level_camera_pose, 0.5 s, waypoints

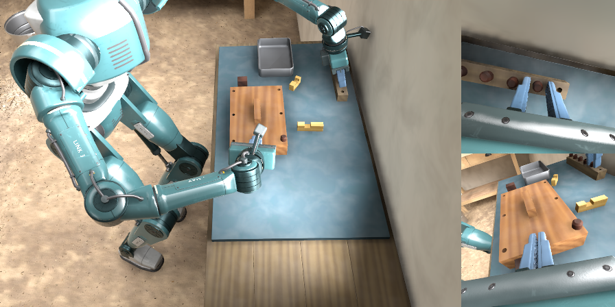R 26 887 768, 14 45 88, 99 0 -15, 3. L 289 903 1017, 26 97 -1, -1 -1 -100, 27. Base. Camera 1756, -4 77 63, 100 5 0
R506722442514545588599500485003 L572726504526597499499499400027 B500500500

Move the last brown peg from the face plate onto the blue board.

R506725442513547587599501485006 L569719500525597499498499400032 B499499500
